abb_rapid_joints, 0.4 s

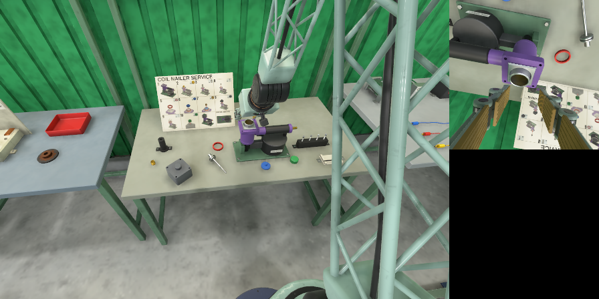R joints -1 31 135 0 -25 -2, 776 6 244, 64 0 -77, -3 100 -2, 60. Torso joints 146. Camera 59 199 816, 67 -9 -73, -13 -99 0
MoveAbsJ [-0.5,30.8,135.0,0.3,-25.4,-2.0], vmax, fine, tool0;
g_MoveTo 60.1;
Set_torso [146.5];

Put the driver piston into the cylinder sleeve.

MoveAbsJ [-3.4,29.4,127.0,1.9,-4.5,-6.6], vmax, fine, tool0;
g_MoveTo 41.0;
